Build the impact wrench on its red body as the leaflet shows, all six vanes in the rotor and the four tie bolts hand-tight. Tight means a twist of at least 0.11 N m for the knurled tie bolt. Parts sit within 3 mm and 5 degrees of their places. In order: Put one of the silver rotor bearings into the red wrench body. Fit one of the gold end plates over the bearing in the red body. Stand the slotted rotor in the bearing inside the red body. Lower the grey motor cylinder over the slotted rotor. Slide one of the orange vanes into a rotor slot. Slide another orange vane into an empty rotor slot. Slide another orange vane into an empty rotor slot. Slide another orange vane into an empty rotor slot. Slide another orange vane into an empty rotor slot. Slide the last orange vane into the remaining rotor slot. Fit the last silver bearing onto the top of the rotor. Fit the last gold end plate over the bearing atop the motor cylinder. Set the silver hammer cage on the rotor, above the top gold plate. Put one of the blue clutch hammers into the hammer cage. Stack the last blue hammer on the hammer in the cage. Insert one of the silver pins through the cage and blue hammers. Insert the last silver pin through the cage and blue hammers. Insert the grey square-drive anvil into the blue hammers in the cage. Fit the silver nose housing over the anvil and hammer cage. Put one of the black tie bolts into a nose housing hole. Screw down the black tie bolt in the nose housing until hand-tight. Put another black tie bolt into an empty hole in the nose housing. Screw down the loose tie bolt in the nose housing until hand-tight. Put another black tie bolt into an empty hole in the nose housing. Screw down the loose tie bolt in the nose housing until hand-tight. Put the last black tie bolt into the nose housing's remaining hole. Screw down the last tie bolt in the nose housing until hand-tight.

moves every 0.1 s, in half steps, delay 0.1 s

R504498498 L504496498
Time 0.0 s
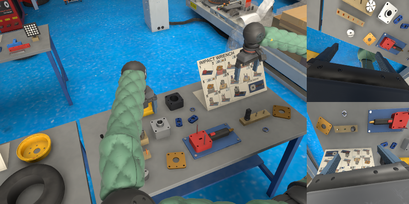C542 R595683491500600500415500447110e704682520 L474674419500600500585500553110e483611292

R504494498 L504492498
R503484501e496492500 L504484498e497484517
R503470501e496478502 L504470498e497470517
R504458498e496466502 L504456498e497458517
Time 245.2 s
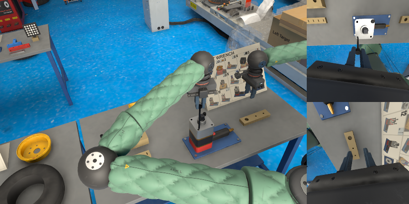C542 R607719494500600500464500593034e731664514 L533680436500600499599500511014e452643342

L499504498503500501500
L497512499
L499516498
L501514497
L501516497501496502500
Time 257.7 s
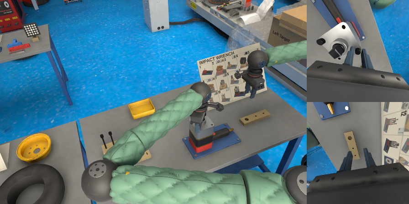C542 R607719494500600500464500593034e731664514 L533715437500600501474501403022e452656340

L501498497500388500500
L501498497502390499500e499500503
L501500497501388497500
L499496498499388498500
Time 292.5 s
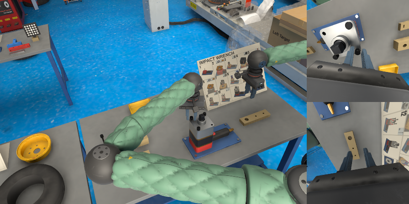C542 R607719494500600500464500593034e731663514 L527714452500600500400500504022e453650350

L501496497500388500500
L501496497500388500500
L501498497500390500500e503506512
L501498497500388500500
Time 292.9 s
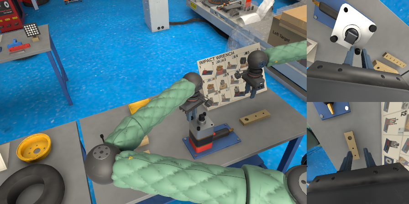C542 R607719494500600500464500593034e731664514 L527714452500600500429500430022e453650350

L501498497500388500500e502502508
L501500497500386500500
L500496500500390500500e503500510
L502498499500390500500
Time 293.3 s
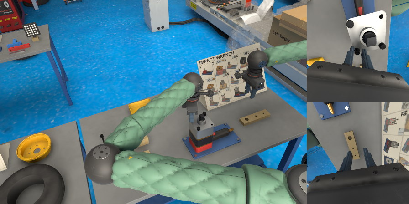C542 R607719494500600500464500593034e731663514 L527714452500600500512500401022e453650350

L502496499500388500500
L501498497500388500500e502506508
L499498498500388500500
L501498497500388500500e501498506
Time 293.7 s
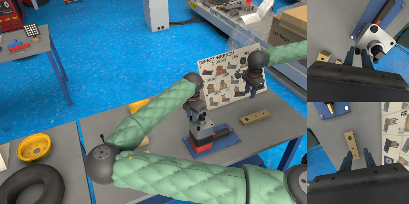C542 R607719494500600500464500593034e731663514 L527714453500600500574500433022e453651350

L501498497500388500500
L501496497500388500500
L501498497500386500500e502506508
L501498497500388500500
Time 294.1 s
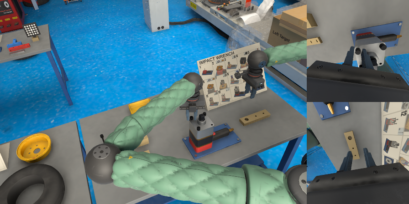C542 R607719494500600500464500593034e731663514 L527714452500600500600500508022e453650350

L501498497500388500500e502502508
L501500497500386500500
L502498499500388500500e503500510
L502498499500390500500
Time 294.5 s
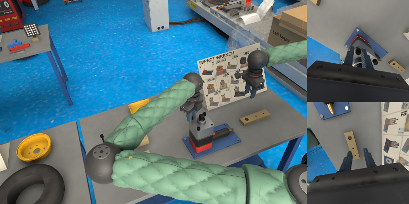C542 R607719494500600500464500593034e731663514 L527715452500600500562500579022e453650350

L499496498500390500500
L501498497500390500496e502504508
L501500497500390500500
L501498497501400502488
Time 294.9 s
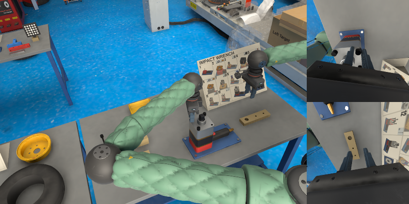C542 R607719494500600500464500593034e731664514 L527715452500600499485501599018e454650350

hold
L501498497500502500500
L501498497502558499500e501500506
Re490504503 L501498497502594499500
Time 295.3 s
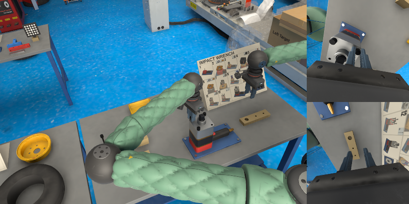C542 R607719494500600500464500593034e731663514 L527715453500600499448500585015e454651351

L500498496500610500500e502502508
Re490514503 L500498496500612500500
L503498496500614500500e501500506
L500498496500612500500
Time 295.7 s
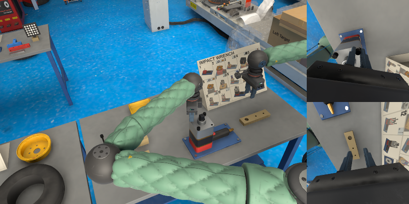C542 R607719495500600500464500593034e731662514 L527715453500600500518500598015e453651350

L502498495500614500500e502500508
Re495506503 L500498496500614500500
L500498496500612500500e502498508
Re495512503 L500498496500614500500
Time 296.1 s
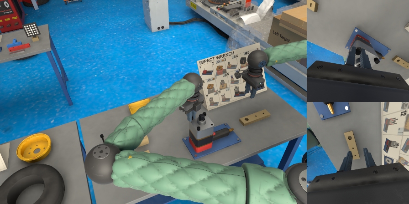C542 R607719494500600500464500593034e731663514 L527715453500600500584500555015e453651350

L500498496500612500500e502500508
L500498496500612500500
L500498496500612500500
L500498496501612502500e502504508
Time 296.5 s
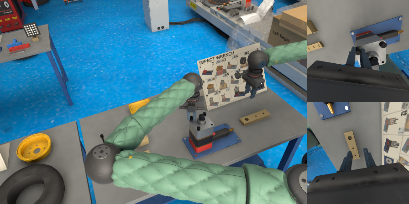C542 R607719494500600500464500593034e731663514 L527715453500600500597499476015e453650350

L500498496501612502500
L500498496500614500500e501500506
L500498496500612500500
L500498496500614500500
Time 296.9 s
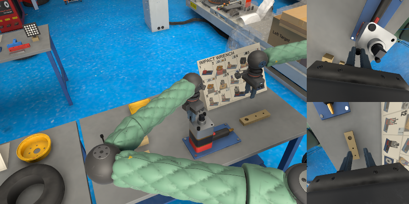C542 R607719494500600500464500593034e731663514 L527715453500600500549500413015e453650350

L500498496500614500500e503504507
L500496496500610500500
L500496496500612500500e501504506
L500496496500610500500
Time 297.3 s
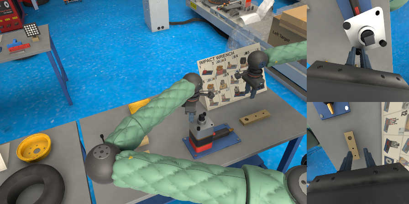C542 R607720494500600500464500593034e731665514 L527715453500600500469500405015e454651350

L500496496500612500500e503500510
L500496496500614500500
L500496496500612500500e501504506
L500496496500612500500
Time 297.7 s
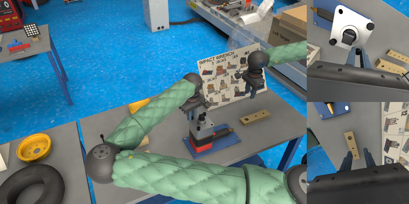C542 R607719494500600500464500593034e731664514 L527715453500600500410500456015e453651350

L500496496500612500500e501502506
L500496496500606500500
L501496497500568500500
L501496497500526500500
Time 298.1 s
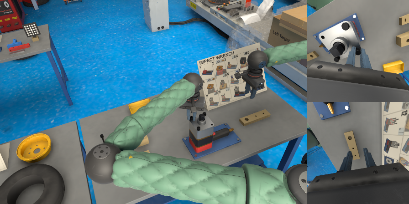C542 R607719494500600500464500593034e731664514 L527715453500600500406500533015e454651350

hold
hold
L500496496500488500514
L500498496500472500507e500498504
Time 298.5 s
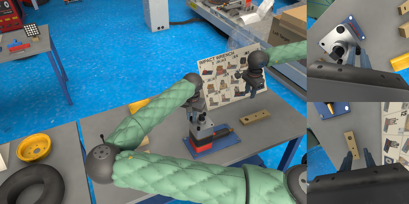C542 R607719494500600500464500593034e731663514 L527715453500600500410500544015e453651351

L500498496500438500500
L501498497500406500500
L501498497500390500500e501506506
L502496499500388500500
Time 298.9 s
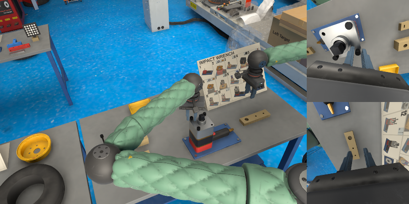C542 R607719494500600500464500593034e731663514 L527715452500600500400500504022e453651350

L502496499500386500500e501502506
L501496497500390500500
L501496497500388500500e501504506
L501498497500388500500
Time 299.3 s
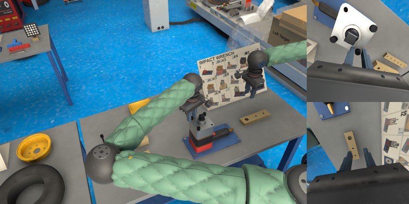C542 R607719494500600500464500593034e731663514 L527715453500600500428500430022e453651350

L499498498500388500500e502500508
L499498498500388500500
L502496499500388500500
L503500496498390501500e503504510
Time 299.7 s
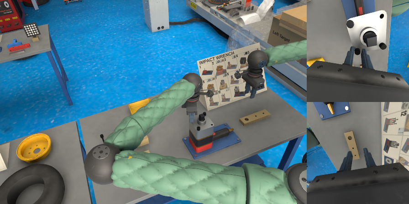C542 R607719494500600500464500593034e731662514 L527715453500600500503500400022e453650350

L501496497500390500500
L500496500500388500500
L501494497500386500500e503500510
L501498497500388500500
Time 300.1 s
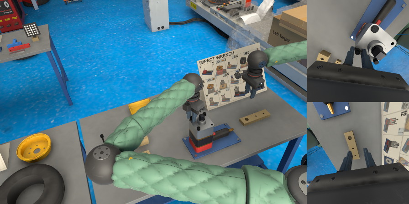C542 R607719494500600500464500593034e731664514 L527715453500600500574500433022e453651350

L501496497500390500500
L501500497500390500500e502506508
L500498500500386500500
L502496499500386500500e503498510
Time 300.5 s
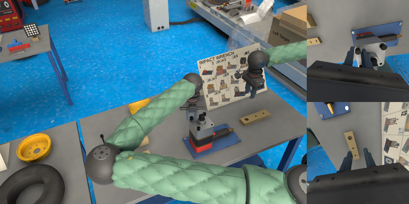C542 R607719494500600500464500593034e731664514 L527715452500600500600500507022e453651350

L501498497500386500500
L501496497500388500500
L501498497500388500500e502504508
L501498497500388500500
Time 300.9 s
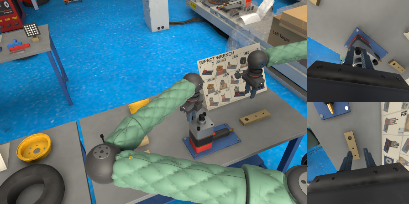C542 R607719494500600500464500593034e731664514 L527715453500600500562500578022e454651350

L501496497500388500500
L501498497500388500497e501502506
L499498498500388500500
L501496497500398500488
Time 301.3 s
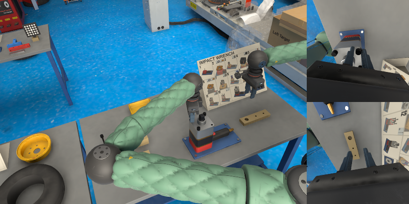C542 R607719494500600500464500593034e731664514 L527715452500600499486501599018e454650350

L501498497500444500500
L503498496501502502500
L503498496500558500500e503498510
L503498496500594500500
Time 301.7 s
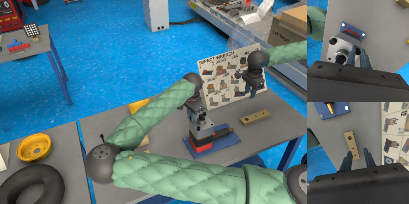C542 R607719494500600500464500593034e731664514 L527715453500600500448500585014e453651350

L503498496500610500500
L503498496500614500500e502506508
L503498496500616500500
L503498496500612500500
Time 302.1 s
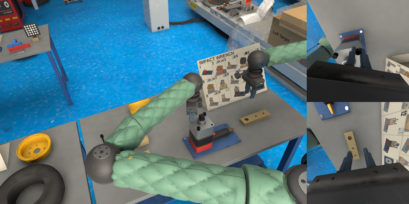C542 R607719494500600500464500593034e731664514 L527715453500600500518500598014e453650350

L502498495500614500500e500504504
L502498495500614500500
L502498495500614500500
L502496495500614500500e503504507
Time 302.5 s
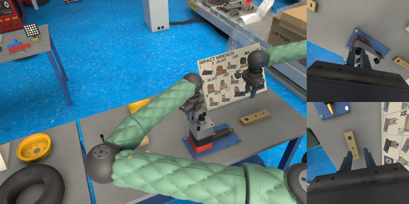C542 R607719494500600500464500593034e731662514 L527715453500600500584500555014e453650350

L502496495498612501500
L502496495498612501500e503500512
L502496495500614500500
L502496495500616500500
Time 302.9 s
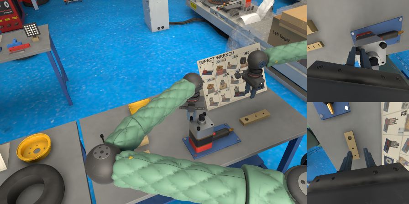C542 R607719494500600500464500593034e731664514 L527715453500600500597500477014e453650350

L500496496498612501500e501504511
L500496496498612501500
L500496496500614500500
L500496496500612500500e503504507
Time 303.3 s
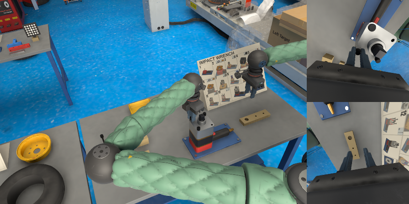C542 R607719494500600500464500593034e731662514 L527715453500600500549500413014e453650350

L500496496500614500500
L500496496500614500500e501504506
L500496496500614500500
L500496496500612500500e502498508
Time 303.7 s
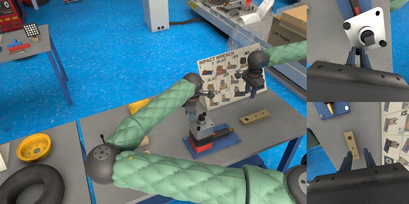C542 R607719494500600500464500593034e731663514 L527715453500600500470500405014e453651350

L500496496500612500500
L501496497500614500500
L501496497500612500500e503500510
L501496497500610500500
